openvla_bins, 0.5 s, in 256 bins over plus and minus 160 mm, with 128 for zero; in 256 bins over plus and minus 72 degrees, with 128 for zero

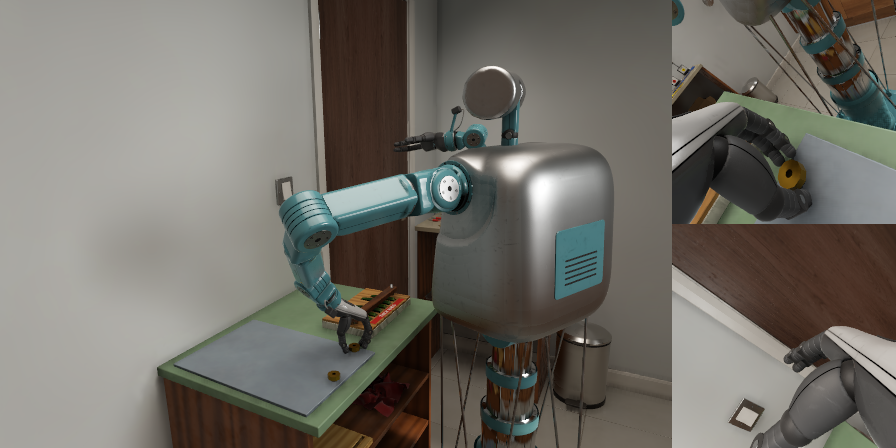R 212 -256 1507, -98 11 -15, -15 1 99, 96, tips 15 -12 123, 21 106 124, 4 106 125. L 47 314 1228, 4 97 23, -85 16 -51, 37, tips 15 -21 124, 24 -73 125, 7 -74 125. Base. Camera 615, -4 -97 -23

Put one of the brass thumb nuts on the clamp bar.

128 128 128 128 128 128 255 128 128 128 128 128 128 128 128 128 128 128 128 128 128 128 61 128 124 128 128 134 128 128 133 128 128 128 128
